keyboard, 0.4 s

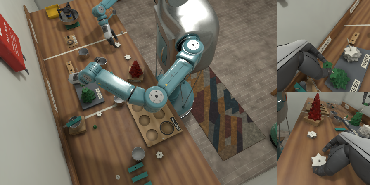R -154 984 938, 45 89 -1, -2 0 -100, 33, tips 15 14 124, 15 80 125, 6 44 75. L -293 846 527, 2 98 21, 100 -1 -6, 10, tips 15 -29 124, 15 -62 125, 7 -45 63. Base. Camera 1017, 0 87 49, 100 0 0

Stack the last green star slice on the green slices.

R> f13 w1 x1 L> d1 f27 x10
